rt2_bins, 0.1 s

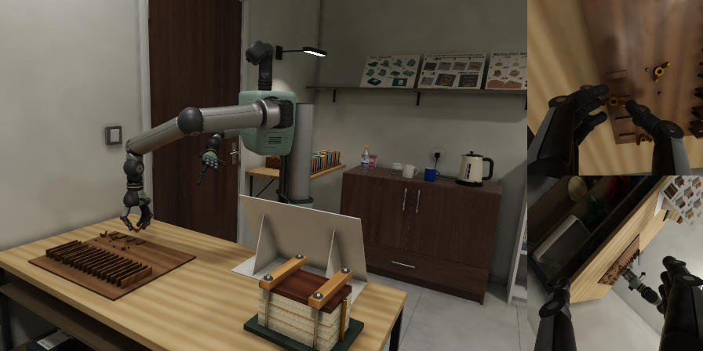R 279 -223 201, 34 76 -56, -31 65 69, 126, tips 0 -76 145, 23 74 147, 0 74 147, -23 74 147. L 614 116 76, -1 2 -100, 90 44 0, 34, tips 0 24 144, 23 -18 145, 0 -28 147, -23 -18 145. Base. Camera 611 1604 592, -33 -92 -21, -94 33 4

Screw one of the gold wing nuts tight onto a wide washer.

0 128 128 128 128 128 128 0 128 128 128 128 128 128 128 128 128 128 128 128 127 130 128 128 128 128 217 128 128 128 128 128 128 128 128 128 128 128 128 128 128 128
